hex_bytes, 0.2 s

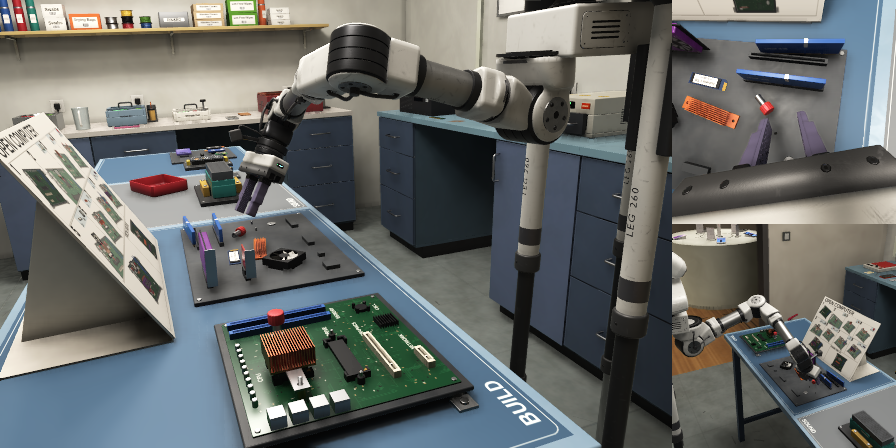R -205 288 1056, -41 84 -35, -65 0 76, 35. Base. Camera 335, -1 30 95, 100 5 0

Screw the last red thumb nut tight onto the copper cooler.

82B7B483498599C5F2AE2800800800
